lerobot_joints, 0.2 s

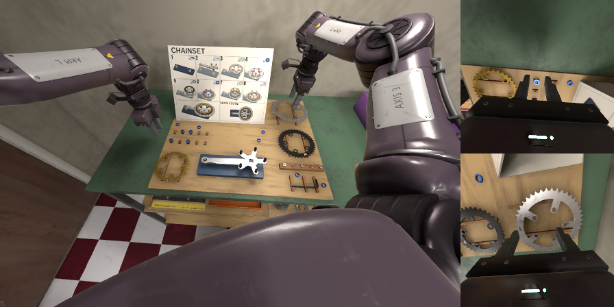R joints 111 37 -146 42 -72 46 30, 591 -493 943, 0 6 -100, 90 -44 -3, 76. L joints 113 6 -134 61 -63 39 33, 621 110 934, 0 0 -100, 92 -39 0, 30. Torso joints 688. Base. Camera 125 -26 1387, 53 -19 -83, -33 -94 0
{"right_j1.pos": 110.9, "right_j2.pos": 36.8, "right_j3.pos": -146.1, "right_j4.pos": 41.7, "right_j5.pos": -71.8, "right_j6.pos": 46.2, "right_j7.pos": 29.6, "right_grip.pos": 69, "left_j1.pos": 112.6, "left_j2.pos": 5.7, "left_j3.pos": -133.9, "left_j4.pos": 60.8, "left_j5.pos": -63.1, "left_j6.pos": 39.0, "left_j7.pos": 32.9, "left_grip.pos": 27, "t1.pos": 687.7, "forward.pos": 0.0, "left.pos": 0.0, "turn_left.pos": 0.0}

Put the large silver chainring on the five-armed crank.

{"right_j1.pos": 101.1, "right_j2.pos": 30.9, "right_j3.pos": -147.3, "right_j4.pos": 25.0, "right_j5.pos": -74.4, "right_j6.pos": 53.9, "right_j7.pos": 22.0, "right_grip.pos": 69, "left_j1.pos": 112.6, "left_j2.pos": 5.7, "left_j3.pos": -134.0, "left_j4.pos": 60.7, "left_j5.pos": -63.1, "left_j6.pos": 39.0, "left_j7.pos": 32.9, "left_grip.pos": 27, "t1.pos": 687.5, "forward.pos": 0.0, "left.pos": 0.0, "turn_left.pos": 0.0}
